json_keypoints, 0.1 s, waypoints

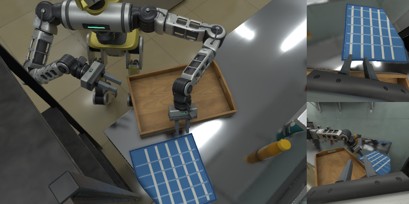R 385 123 230, 30 94 -17, 93 -25 25, 32. L 501 400 76, 56 10 -82, 18 -98 0, 32. Camera 778 296 962, -41 -3 -91, -7 100 0
{"right": {"points": [349.4, 10.6, 250.1, 361.1, 129.8, 223.5, 409.5, 116.7, 236.4]}, "left": {"points": [433.5, 387.3, 174.5, 505.9, 374.1, 76.2, 496.5, 425.2, 76.1]}}

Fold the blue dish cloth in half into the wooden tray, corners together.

{"right": {"points": [370.4, 65.6, 187.3, 390.1, 179.9, 146.9, 438.2, 163.1, 156.2]}, "left": {"points": [444.2, 420.8, 151.1, 516.8, 407.9, 53.0, 507.4, 458.9, 53.0]}}
